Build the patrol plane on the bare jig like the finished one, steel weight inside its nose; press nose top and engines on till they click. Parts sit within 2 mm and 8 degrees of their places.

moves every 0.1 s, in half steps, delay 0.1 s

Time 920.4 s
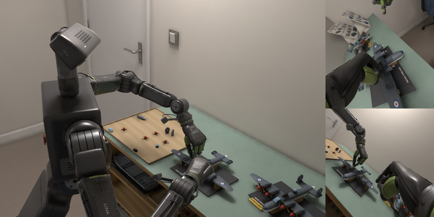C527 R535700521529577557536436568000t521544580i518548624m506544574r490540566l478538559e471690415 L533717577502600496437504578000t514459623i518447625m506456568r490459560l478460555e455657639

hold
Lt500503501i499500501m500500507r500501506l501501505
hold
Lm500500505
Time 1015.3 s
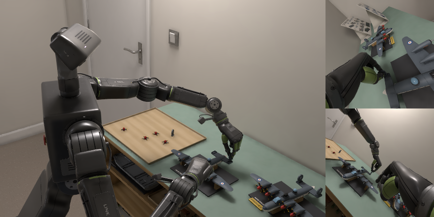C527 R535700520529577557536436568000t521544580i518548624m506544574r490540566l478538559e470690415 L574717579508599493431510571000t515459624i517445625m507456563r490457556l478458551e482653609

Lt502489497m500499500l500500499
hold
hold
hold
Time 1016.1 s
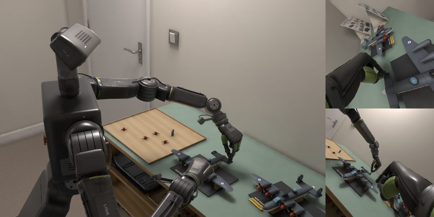C527 R535700520529577557536436568000t521544580i518548624m506544574r490540566l478538559e470690415 L573717579508599493431510571000t515459624i517445625m507455563r490457556l478458551e482653609

hold
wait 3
L497502501499500502500
L497508501499502504500
L496510501499502504500
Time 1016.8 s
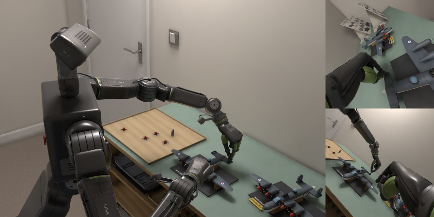C527 R535700520529577557536436568000t521544580i518548624m506544574r490540566l478538559e470690415 L573717580507600493430510571000t515459624i517445625m507455563r490457556l478458551e482654609

L496508501
hold
hold
hold
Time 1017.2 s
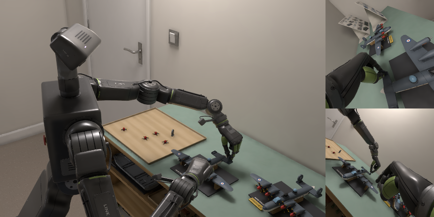C527 R535700520529577557536436568000t521544580i518548624m506544574r490540566l478538559e470690415 L573719580505600492431509572000t515459624i517445625m507455563r490457556l478458551e483655606

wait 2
Lt501495498i501506498
Lt500501500i500501500
Lt500502500i500498500
Lt500504500i499496500
Lt500509500i499491500m500500502r500501502l500501501
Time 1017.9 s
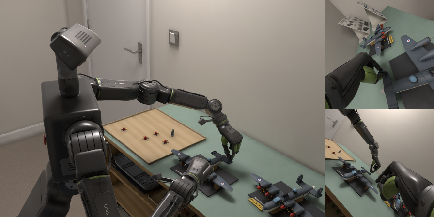C527 R535700520529577557536436568000t521544580i518548624m506544574r490540566l478538559e470690415 L573719580505600492431509572000t515462625i517444626m507455563r490457556l478458551e483655606

Li499492500m500502507r501503504l501502505
Li499496500m500501504r500501505l501501504
Lt500502500m500501506r500501503l501502504
Lm500500505r500499504l501501504
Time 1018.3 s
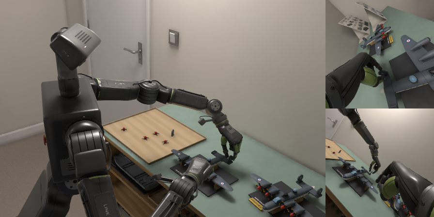C527 R535700520529577557536436568000t521544580i518548624m506544574r490540566l478538559e470690415 L573719580505600492431509572008t515469625i516436626m507456568r490459560l478460554e483655606

Ll501501504
Lr500499503l500499503
Lm499500502r500500502l500500501
L496494501l500500501
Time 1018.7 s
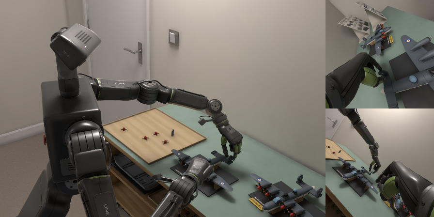C527 R535700520529577557536436568000t521544580i518548624m506544574r490540566l478538559e470690415 L573719580505600492431509572009t515470625i515436626m507456573r490458564l479461559e483655606

L496488501r500501501
L494478504
L490468509500498500500r500501501
L478464524500494500500
